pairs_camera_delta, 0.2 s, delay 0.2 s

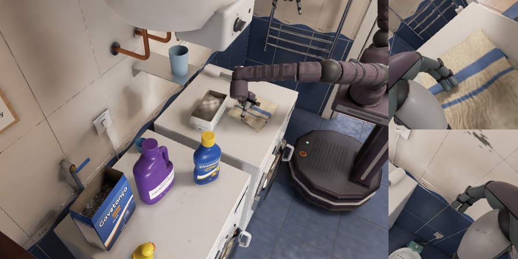R 481 -619 1508, 0 68 73, -87 -36 34, 114, tips 15 -25 137, 23 109 141, 6 109 141, -9 32 70, -22 32 63. L 267 -89 1483, 3 66 75, -52 65 -55, 80, tips 15 6 140, 23 -89 141, 6 -89 141, -9 -32 70, -22 -32 62. Camera 1899, 0 -68 -73

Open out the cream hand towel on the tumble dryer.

R: position x=+0 y=+0 z=+0 thumb thumb_x=+0 thumb_y=+0 thumb_z=+0 index index_x=+0 index_y=+0 index_z=+0 middle middle_x=+0 middle_y=+0 middle_z=+0 ring ring_x=+0 ring_y=+0 ring_z=+0 little little_x=+0 little_y=+0 little_z=+0 | L: position x=+0 y=+8 z=+8 rotation rx=+0.0 ry=+0.1 rz=+0.0 grip=-1 thumb thumb_x=+0 thumb_y=-1 thumb_z=+0 index index_x=+0 index_y=+0 index_z=+0 middle middle_x=+0 middle_y=+0 middle_z=+0 ring ring_x=+0 ring_y=+0 ring_z=+0 little little_x=+0 little_y=+0 little_z=+0
